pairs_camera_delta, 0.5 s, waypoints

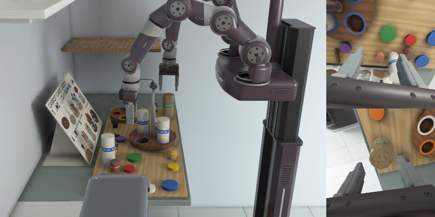R 27 -103 1941, -2 93 38, -100 -3 3, 68. L -124 35 1545, -1 92 38, -9 38 -92, 68. Base. Camera 798, 1 -93 -37

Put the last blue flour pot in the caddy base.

R: position x=+0 y=+0 z=+0 | L: position x=-88 y=+45 z=-48 rotation rx=-0.1 ry=-5.7 rz=-1.7 | base forward=+0 left=+0 turn_left=+0.0
